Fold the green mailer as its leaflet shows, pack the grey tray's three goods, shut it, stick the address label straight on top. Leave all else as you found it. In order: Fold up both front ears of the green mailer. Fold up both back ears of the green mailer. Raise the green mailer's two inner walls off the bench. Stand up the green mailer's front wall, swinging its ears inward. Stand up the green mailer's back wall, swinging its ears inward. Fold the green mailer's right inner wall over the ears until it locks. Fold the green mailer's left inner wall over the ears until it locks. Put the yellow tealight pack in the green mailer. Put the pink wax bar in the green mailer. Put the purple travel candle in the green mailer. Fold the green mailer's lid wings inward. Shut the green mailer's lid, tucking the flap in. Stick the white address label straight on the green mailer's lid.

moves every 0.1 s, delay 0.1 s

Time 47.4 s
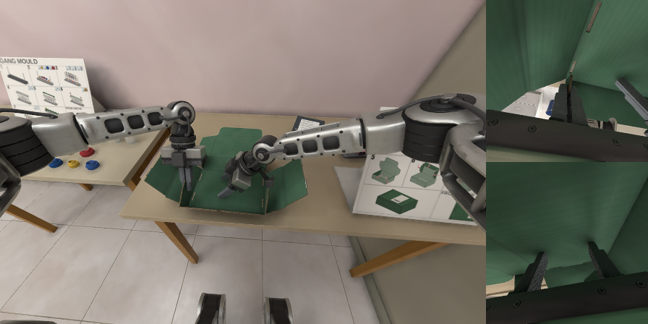C546 R481609331441581505492501400065e573532304 L457601324498587450600498494003e408540302 E503546

R503486489499498499500 L500517508500498502500
R504465493500499501500
R505448498501499503500
R509454488500499504500
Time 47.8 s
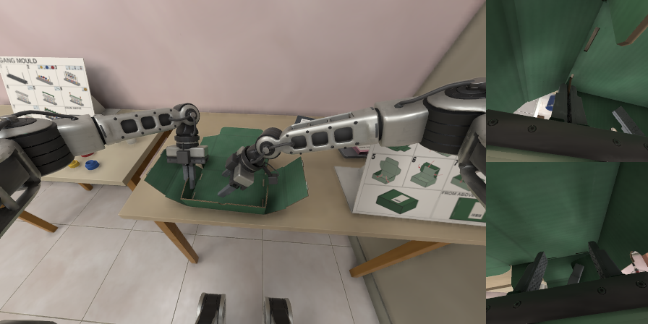C546 R483596328440580504494500400066e578525302 L458603326498585448600499495002e411541303 E503546

R513469471500500505500
R515489461500500505500
R513509461500500504500e514488491
R508526472500500503500
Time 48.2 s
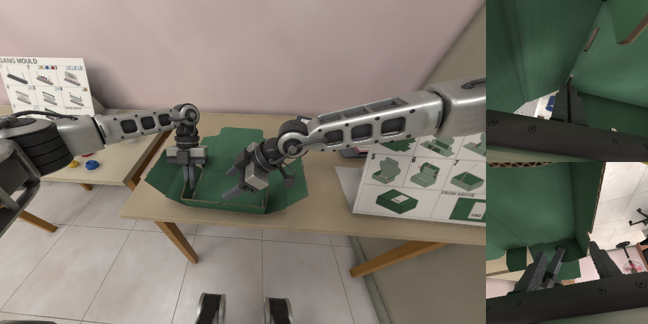C546 R489591312434575505494501400066e588516297 L457603326498586448600499495002e411541303 E503546

R501537486e497521504
R498533496e499531504
R498518500
hold
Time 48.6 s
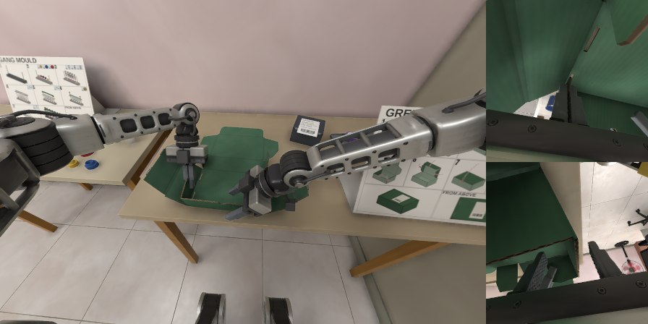C546 R489601310433574504494500400066e588525298 L458603326498585448600499495002e411541303 E503546

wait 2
R500500501
R500500501500500500460
R500500501500500500460
R500500501500500500460
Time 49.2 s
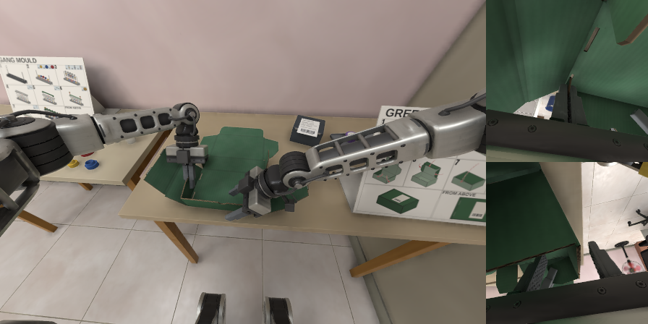C546 R489601310433574504494500400034e588525298 L458603326498586448600499495002e411541303 E503546

R500501501500500500466
R500501501
hold
hold
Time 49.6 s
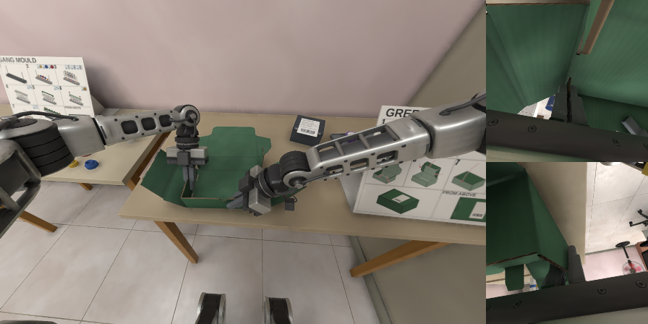C546 R489601311433574506494503400004e588525297 L458604325498585448600500496003e411542302 E503546

hold
hold
L500501501502500500534
hold
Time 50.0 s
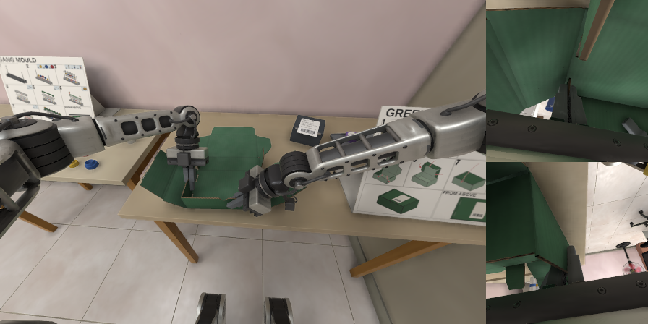C546 R489601310433574506494502400003e588525298 L457605326498586448600500496019e411542302 E503546

hold
R500501498498500500500
L500498501e499496500
L500485505e500488502
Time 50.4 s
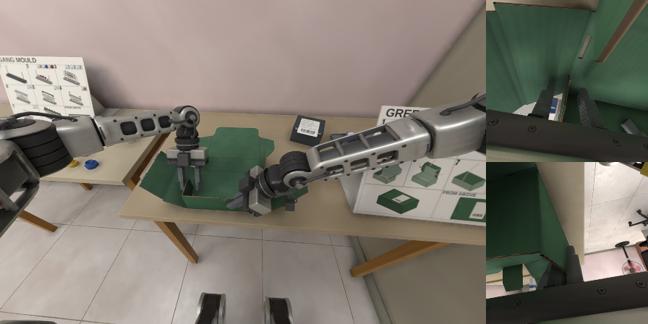C546 R489601310433574505494501400003e588524298 L458605326498586450600500496036e410541302 E503546

L500472510e503486504
L502468522502501500500e509484506
L503473533504501499500
L503481542505501499500
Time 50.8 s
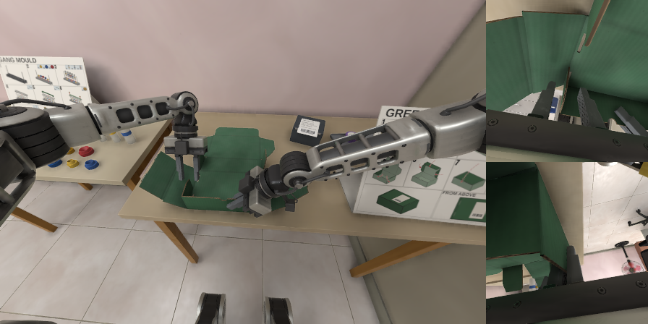C546 R489601310433574505494501400003e588524298 L458593333498588452600500495036e414534305 E503546

L503489547507501499500
L503498547507501499500
L503506542507501499500
L502520524
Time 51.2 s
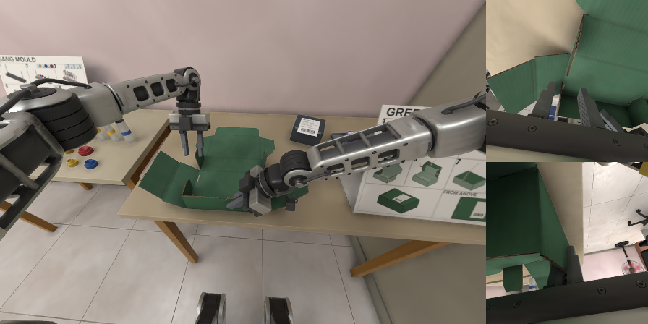C546 R489601310433574505494500400003e588524298 L459589352499591460600498494036e431532310 E503546

L500530507502500500500
L499524500
hold
hold
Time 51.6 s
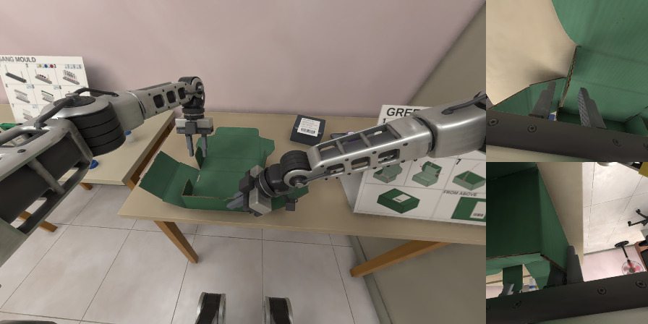C546 R489601310433574505494500400003e588524297 L459598356499593462600498494036e434536310 E503546

hold
hold
hold
L500501499
hold
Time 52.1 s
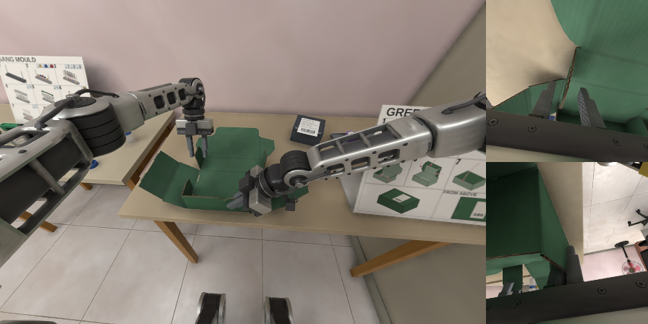C546 R489601310433574505494500400003e588524298 L459598356499593462600498494036e433536310 E503546

hold
hold
L500500500500500500464
hold
hold
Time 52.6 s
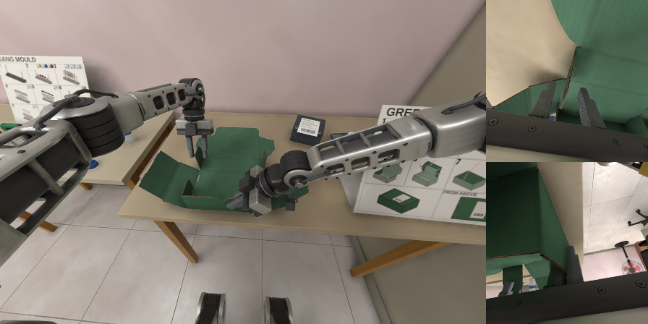C546 R489601310433574505494501400003e588524298 L459598356499593462600498494016e433536310 E503546

hold
L499500499503500500500
L499499495509500500500
L499498491513500500500
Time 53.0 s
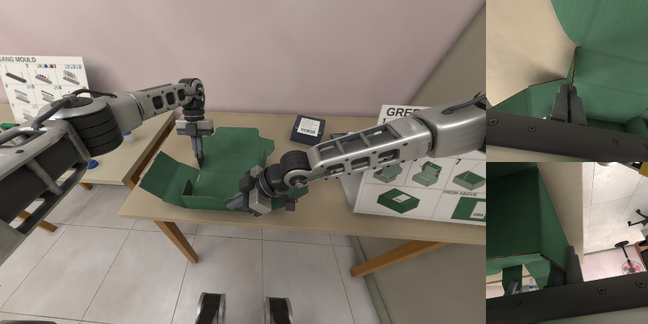C546 R489601310433574505494500400003e588524298 L459598355499594466600498494002e426535309 E503546

L498499489515500500500
L500500487517499502500
L501502483521497505500
R500501502 L503505481523495506500
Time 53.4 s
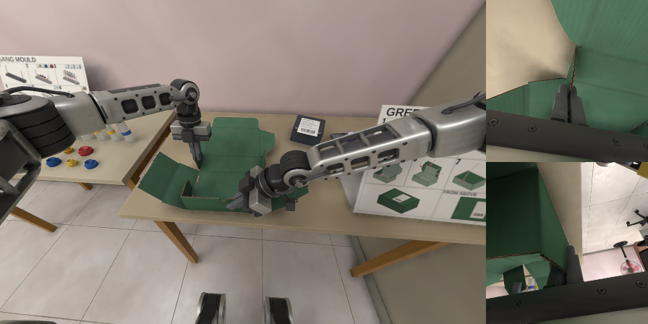C546 R489601309433574503495500400003e588524298 L459597351497600491600503496002e409532303 E503546

L504509480522493506500
L504514480521492504500
L504519480520491502500
L504526481518491499500
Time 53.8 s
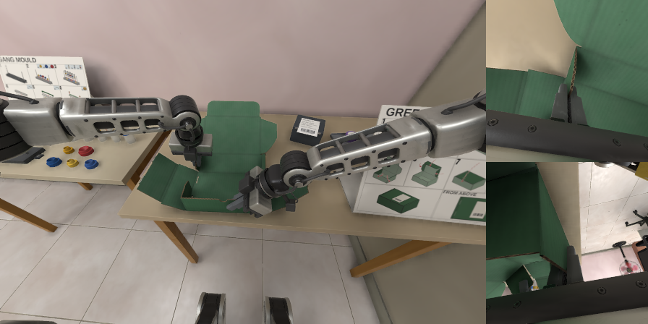C546 R489601309433574503495500400003e588524298 L460598345487594531599511508002e403531299 E503546

L503532482516492496500
L502537486514495494500
L501538492512498492500
L500530497506500493500
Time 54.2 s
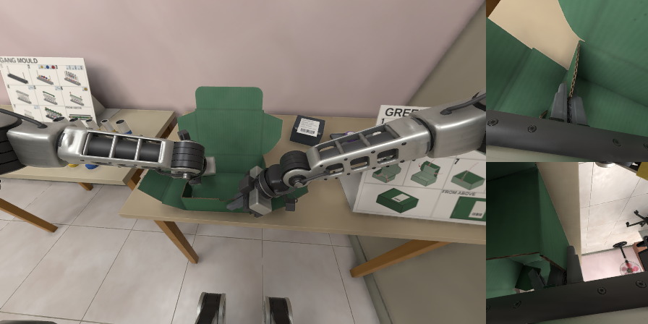C546 R489601310433574504494501400003e588524298 L462605339484581557598505520003e402539298 E503546

L499520499500501497500
hold
hold
R500501501499500500540
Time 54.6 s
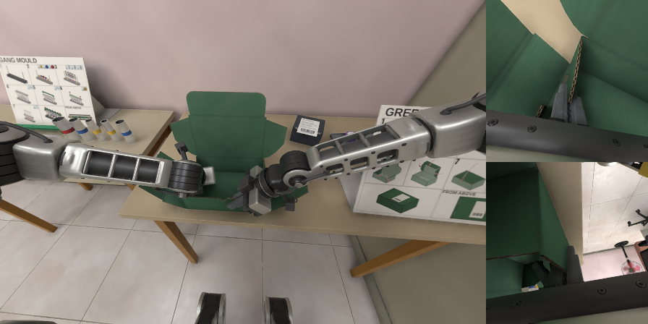C546 R489601310433574505494501400003e588524298 L462607338487579560598501520002e401540298 E503546

R500501501499500500540
R499501502499500500540
R499500502500500500512
R499500501
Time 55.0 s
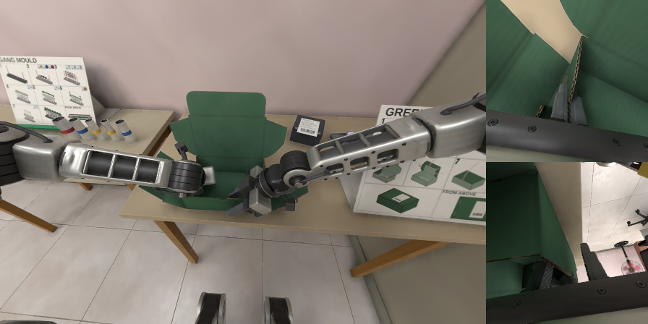C546 R489601310433574504494500400055e588524298 L462607338487579560598501520002e401540298 E503546

hold
R500500502
R509490501
R520478501
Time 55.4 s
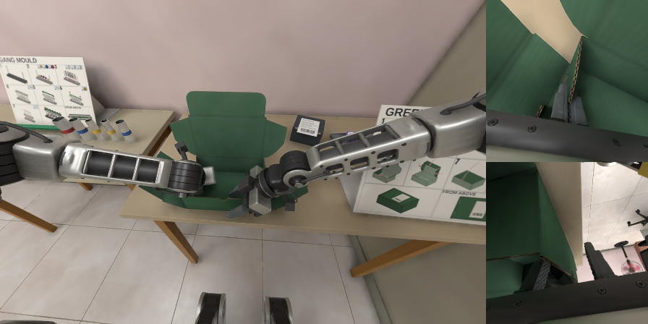C546 R489600310433574504494500400055e589523297 L462607338487579560598501520002e401540298 E503546

R529470502502496498500
R532467504506490495500
R529469507510483492500
R525474510514477490500
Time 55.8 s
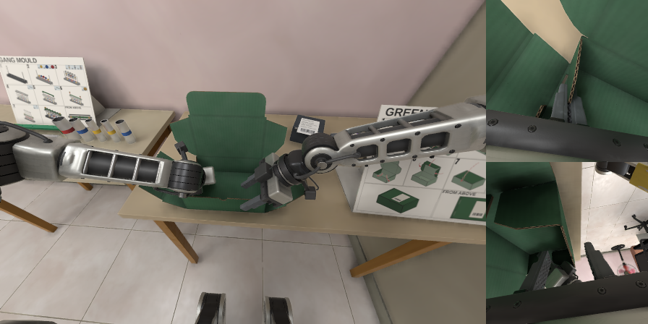C546 R503585311438578503508509401055e601517288 L462607338487579560598501520002e401540298 E503546

R523478513516475489500
R523479514516474488500e503485494
R522479513516474488500
R523479514516475488500
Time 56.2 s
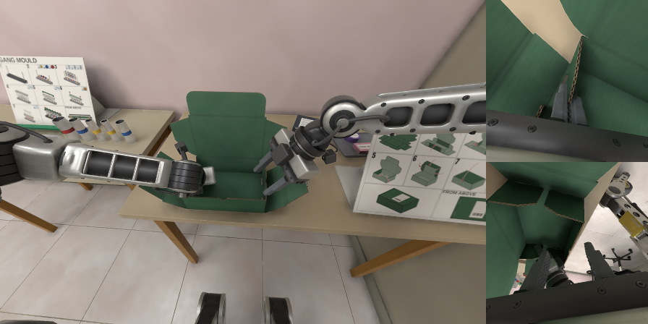C546 R514576316451587501547528416055e604512285 L462607338487579560598501520002e401540298 E503546

R528484514516475488500
R533489515516474488500
R540500515516475489500
R546510515515477489500e518503481
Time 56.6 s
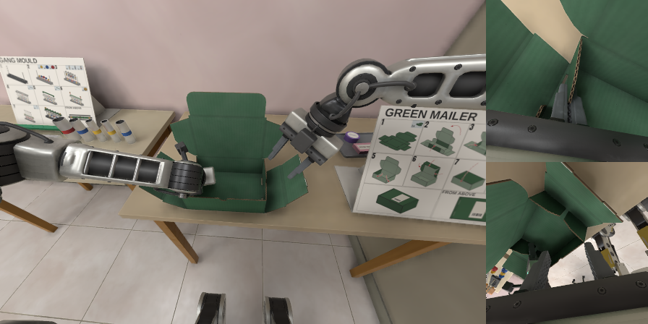C546 R528571322465593508578534448055e608510280 L462607338487579560598501520002e401540298 E503546

R550516514514478489500
R550516515514478490500
R545522514513480492500
R537529512512483495500
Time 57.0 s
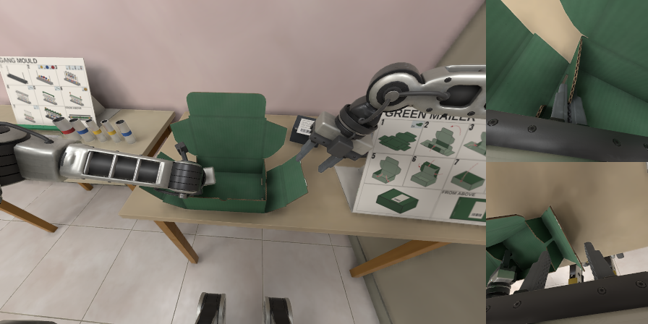C546 R547577327474595517593530479055e617515270 L462607338487579560598501520002e401540298 E503546

R521535508509490500500
R505538504505496506500e505515494
R486529502503500509500e500511502
R471515503503502511500
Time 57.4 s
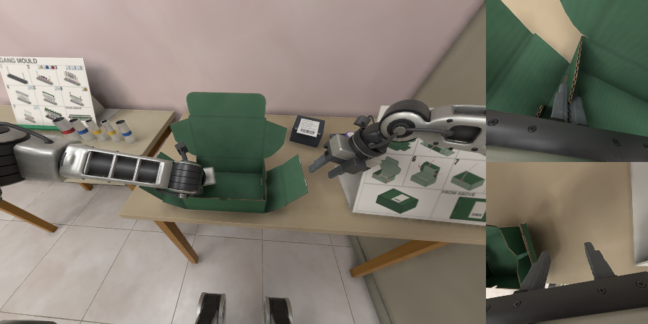C546 R554592329468591525594534494055e620522267 L462608338487579560598501520002e401541298 E503546

R461502504506503513500
R457493505510505515500
R456492504512507515500
R454493504513508515500
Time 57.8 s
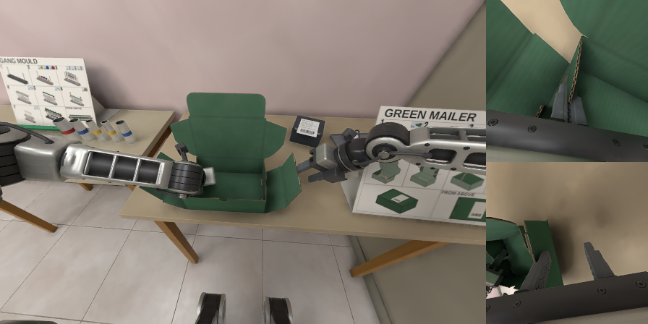C546 R538591330452580537585553494054e618526270 L462608338487579560598501520002e401541298 E503546

R456495503512508510500e491529513
R458499504511508504500e485535520
R462505505511509499500
R467509505511509495500
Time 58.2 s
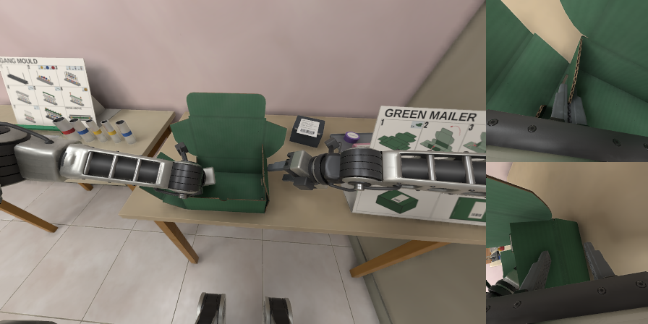C546 R518591331451565558578563495054e611539278 L462607338487579560598501520002e401540297 E503546

R476511504509506487500
R487514503504503479500
R495516502500501474500e461488534
R498516502498500473500
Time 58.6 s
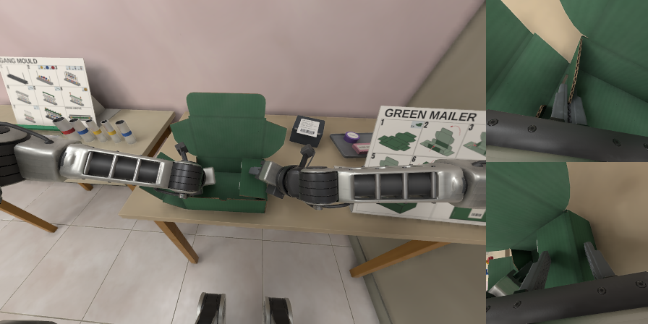C546 R511595331472570566591541494055e596543291 L462607338487579560598501520002e401540298 E503546

R503517503497500473500
R510518502496500473500
R513521501489499479500
R512524501482499488500
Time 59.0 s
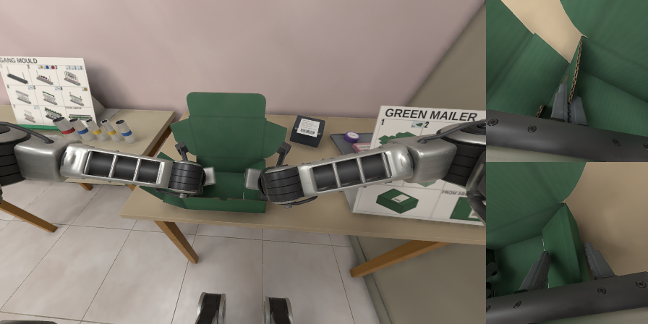C546 R513601331497578563599508494055e583539299 L462607338487579560598501520002e401540298 E503546

R508518501485500495500
R503508501493500498500
hold
hold
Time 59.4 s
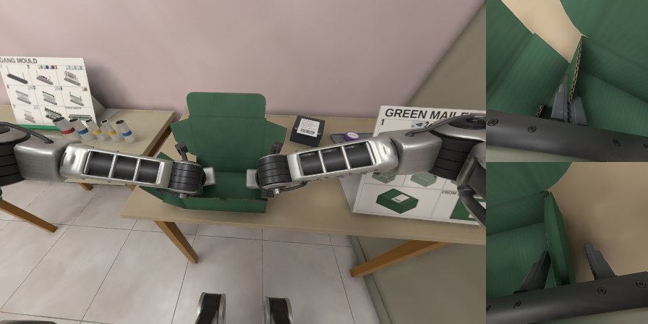C546 R515606331503587548600500494055e583538300 L462607338487579560598501520002e401540298 E503546

R500502501500500500460
R500502501500500500460
R501502501499500500460
R506502503500501498490
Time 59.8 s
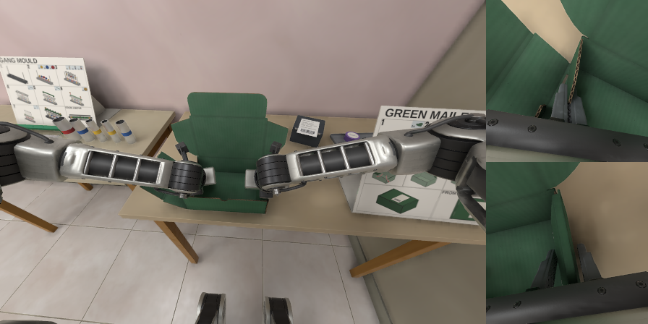C546 R515606331501587548600502494022e584538299 L463607338487579560598501519002e402540298 E503546

R502503503501500498491
R500504504505500498484
R501504504508500497500
R501506504511500495500
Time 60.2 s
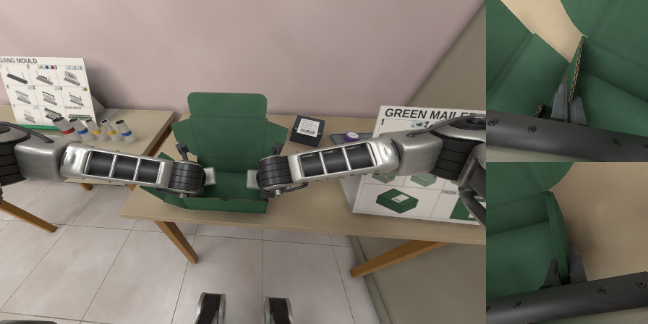C546 R516606331503586551600500494009e583539300 L462607338487579560598501519002e401540298 E503546

R502509504511500493500
R504511503507500490500
R505513502505501489500
R505514502504501489500
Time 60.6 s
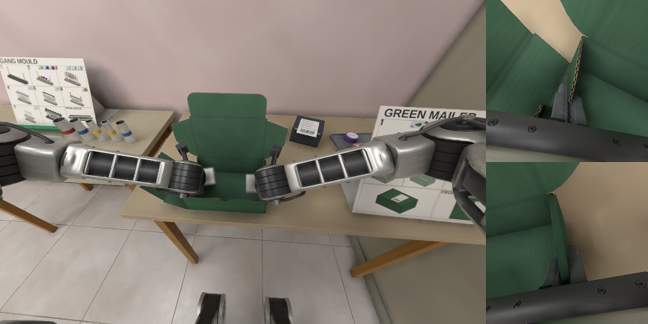C546 R516606332506581558600496495010e581539301 L462607339487579560598501519002e401540298 E503546

hold
hold
hold
R505515501504503492510
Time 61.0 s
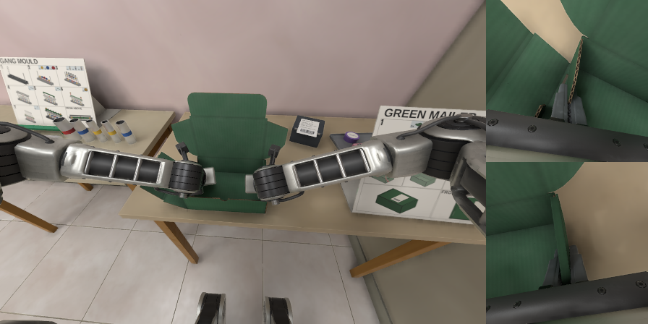C546 R516606332507581558600494496010e580539301 L462607339487579560598501519002e401540298 E503546

R505515501504503492508
R503514502504502492500
hold
hold
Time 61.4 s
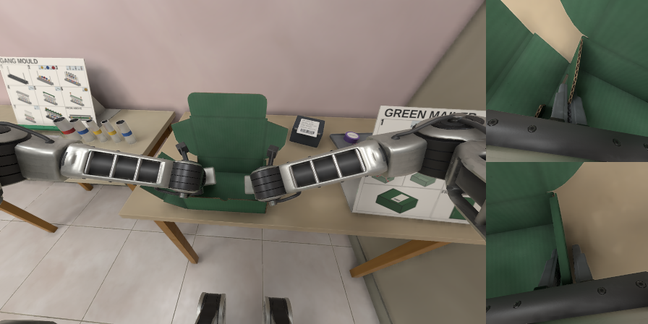C545 R517607332511581558599490495019e579539301 L462607339487579560598501519002e401540298 E503546

R501513501504502498500
R498506500505502504500
R496499498506501510500
R496498498506501508500
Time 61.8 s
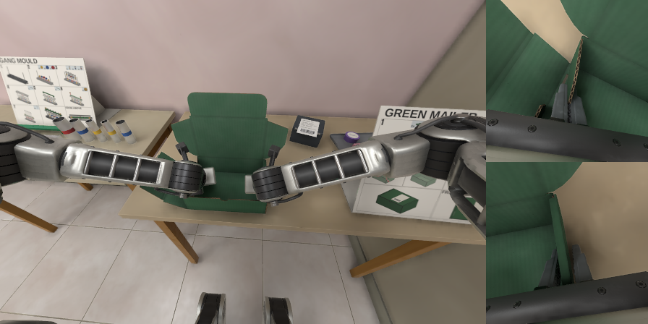C546 R516605331504580560600500494018e582539300 L462607338487579560598501519002e401540298 E503546

hold
hold
hold
R499502500501500500482 L497516501499500499510
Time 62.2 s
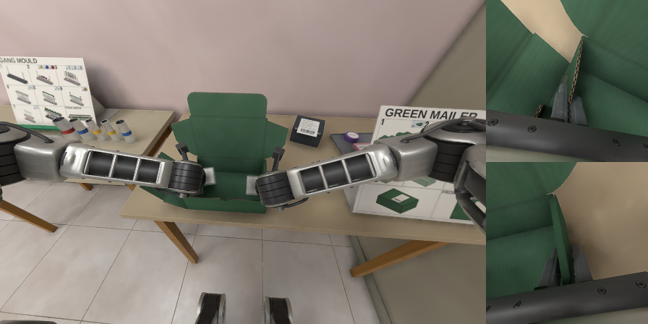C546 R516605331504578562600500494018e582540300 L462607338487579560598501519002e401540298 E503546

hold
hold
hold
hold
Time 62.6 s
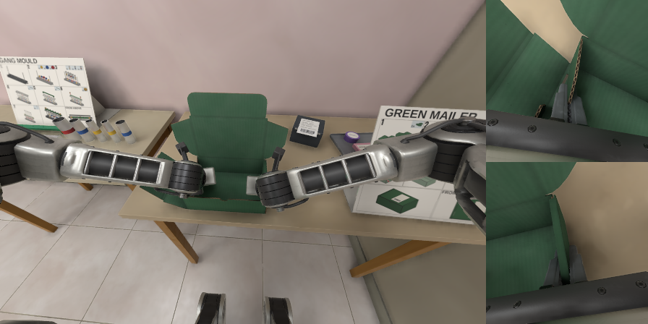C546 R516605331504578562600500493009e582540300 L462607338487579560598501519002e401540298 E503546

hold
hold
hold
L498504499
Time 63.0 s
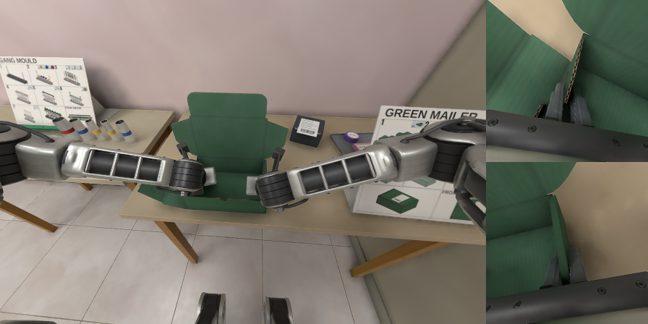C546 R516605331504578562600500493009e582540300 L462608338487581557598502519012e401540298 E503546

L499489493
L500472490
L502457491
L502454492
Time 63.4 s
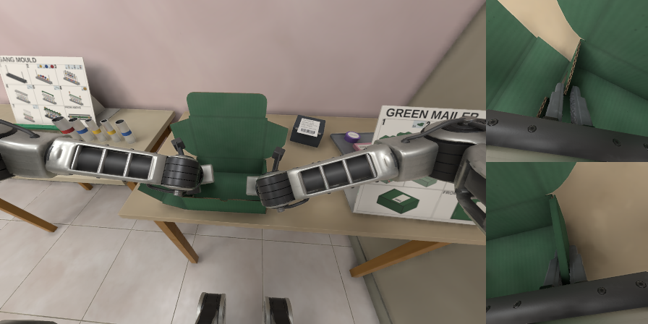C546 R516605331504578562600500494009e582540299 L463594333488580559598500519012e399535296 E503546

L501458493
L501471495
L500487498
L500498500
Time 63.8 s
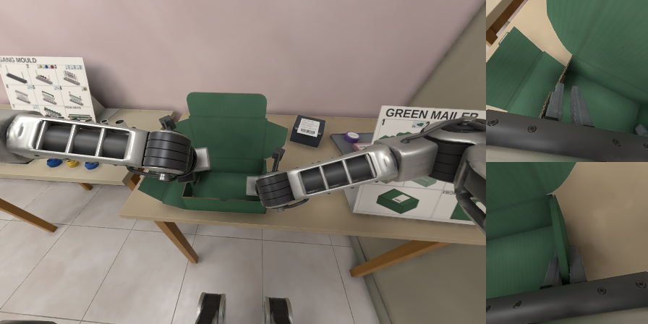C546 R516605331504578562600500494009e582540299 L463584331488580559598500519012e398529296 E503546

hold
hold
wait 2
L500502501
hold
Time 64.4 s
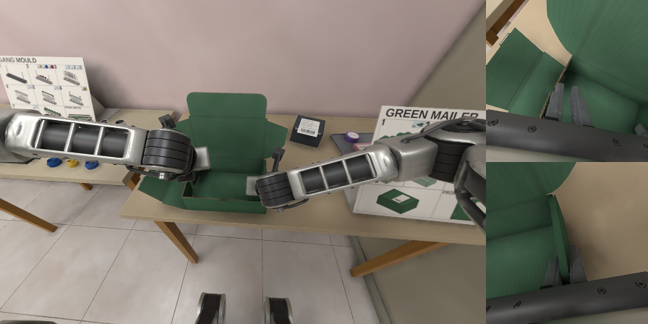C546 R516605331504578562600500494009e582540299 L463584331488580559598500519012e398530296 E503546

hold
hold
L489491502496503497540
L478481505491506494540
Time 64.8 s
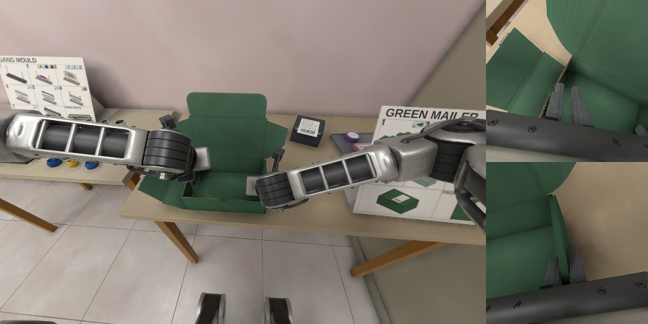C546 R515605331503578562600501494009e582540299 L461583332490581557598500517020e395529294 E503546

L470474507488508492535
L467474507488509492500
L462483507489509492500
L458496506489508493500
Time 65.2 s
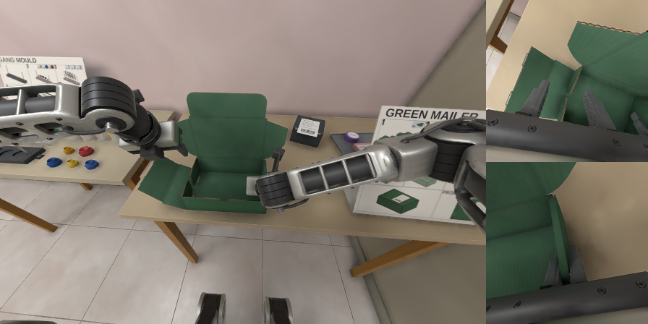C546 R516605331504578562600500494009e582540299 L444573335509591541599489505055e380524276 E503546

L456508505490507494500
L456516504491507494500
L456519504491507495500
L457520504492506495500
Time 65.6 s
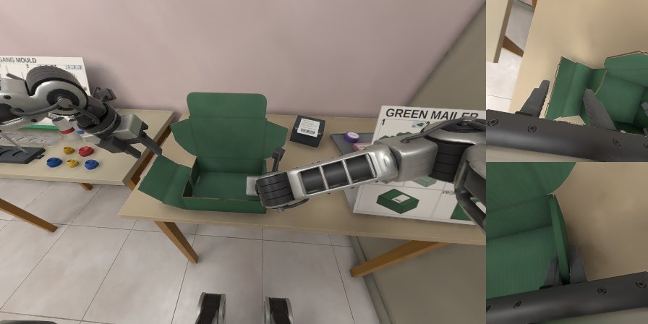C546 R516605331504578562600500494009e582540299 L425579337520594526598480497055e374527264 E503546

L464525503494505494500
L472532502495504493500
L486537501498502492500
L500536500500500491500
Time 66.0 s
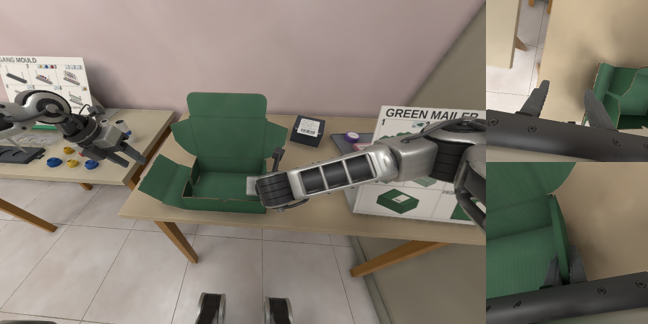C546 R516605331504578562600500494009e582540299 L416591337531593520595470494055e373530260 E503546

L518523499501499490500e500503501
L533509498503499488500e500500501
L540494498506497486500
L541485497509495484500
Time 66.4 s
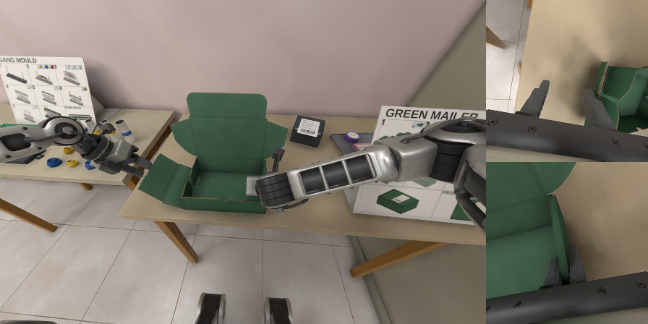C546 R516605331504578562600500494009e582540299 L429595337548583528587451495054e373531260 E503546

L544483496510493483500
L549487496510494485500
L543491498510493491500
L540496498509493495500
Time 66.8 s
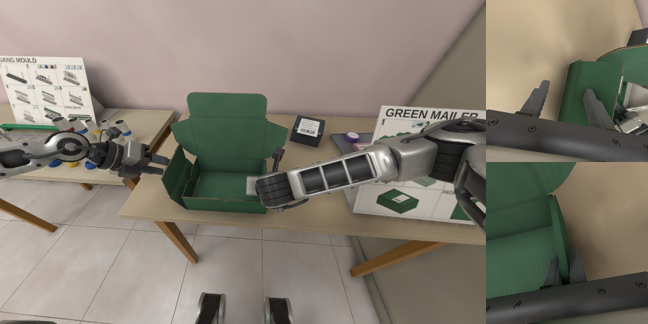C546 R516605331504578562600500494009e582540299 L448590335558568544578437495055e372532257 E503546

L535501498507494498500
L529504498507495500500
L525506498507495502500
L521509498507496509500
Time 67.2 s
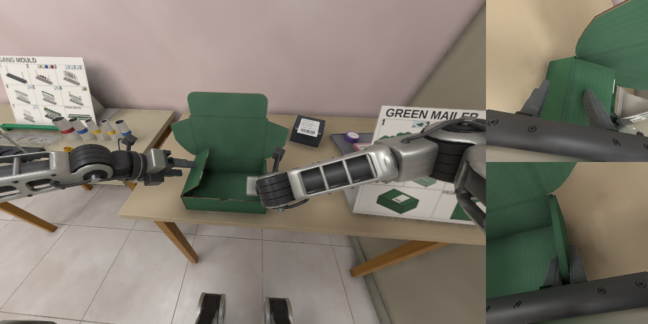C546 R516605331504578562600500494009e583540299 L459591334555564555578438495055e374535263 E503546

L513515500507496518500
L507516502506497524500
L502514502504498527500
L497514501502499529500
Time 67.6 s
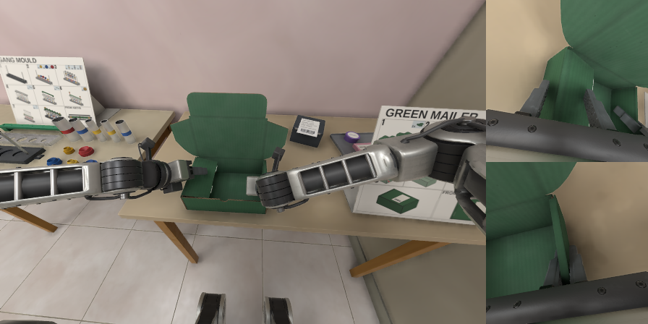C546 R516605331504578562600500494009e582540299 L463597334527573563595470494055e380541275 E503546

L491516501500500529500
L487520502493501523500
L487524501484501516500
L490520500485500509500
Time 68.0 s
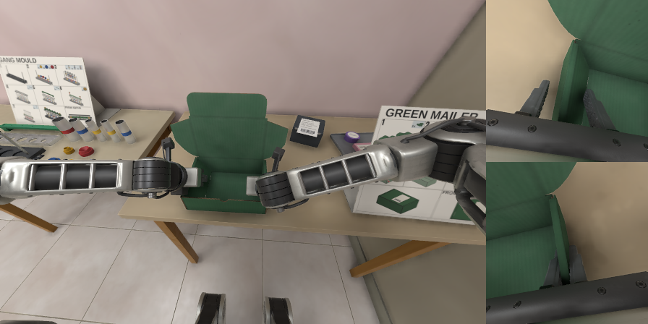C546 R516605331504578562600500494009e582540299 L459605335506584554600498494055e388542285 E503546

L496509500493500503500
hold
hold
L499501501500500500460
